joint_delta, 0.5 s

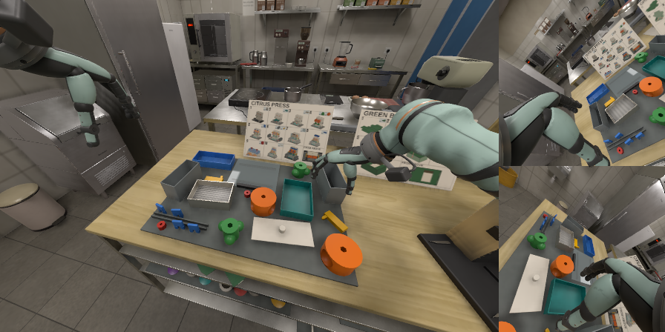R joints 64 73 -31 118 117 -90 37, 464 -192 247, -1 -2 -100, 67 74 -2, 75, tips 13 -5 104, 18 82 106, 3 84 105. L joints 119 89 -60 120 139 -116 99, 403 231 428, 0 0 -100, -100 0 0, 81, tips 13 10 103, 18 -89 104, 3 -90 105. Torso joints 230. Base. Camera 156 3 546, 78 3 -63, 3 -100 0

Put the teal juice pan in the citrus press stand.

R514364442255532412199457t500523500i500478500m500477500 L501501500500502499501500 B500500500
